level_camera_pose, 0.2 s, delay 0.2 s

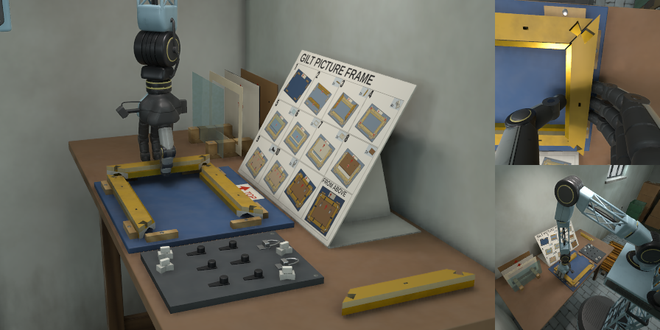R -205 495 1520, 0 100 2, -37 -2 93, 36, tips 0 -31 176, 30 28 178, 0 28 178, -30 28 178. Base. Camera 538, 0 31 95, 100 0 0
R449624630500600502463498593036t500500500i500500500m500500500r500500500 B500500500

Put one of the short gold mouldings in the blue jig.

R449628629500600502463498593021t500523492i500488497m500489497r500489496
